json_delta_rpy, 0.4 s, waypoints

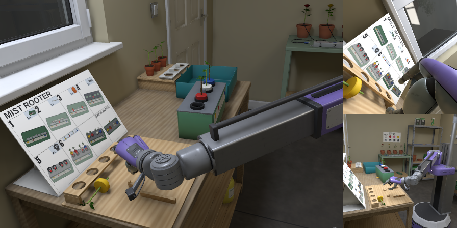R 773 401 116, 50 -47 -73, 75 -19 64, 31, tips 15 13 122, 16 82 123, 6 37 86, -9 32 79, -18 33 70. Camera 338 1007 616, 37 -82 -44, -92 -39 -5

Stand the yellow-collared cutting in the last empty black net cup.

{"arm": {"position": {"x": 27.3, "y": 64.4, "z": -30.5}, "rotation": {"roll": -9.3, "pitch": 7.0, "yaw": 10.8}, "thumb": {"thumb_x": 0.1, "thumb_y": 0.3, "thumb_z": 0.0}, "index": {"index_x": -0.1, "index_y": 0.2, "index_z": 0.0}, "middle": {"middle_x": -0.1, "middle_y": -0.3, "middle_z": -0.2}, "ring": {"ring_x": -0.8, "ring_y": -0.2, "ring_z": -0.7}, "little": {"little_x": 0.3, "little_y": 0.2, "little_z": 0.4}}}
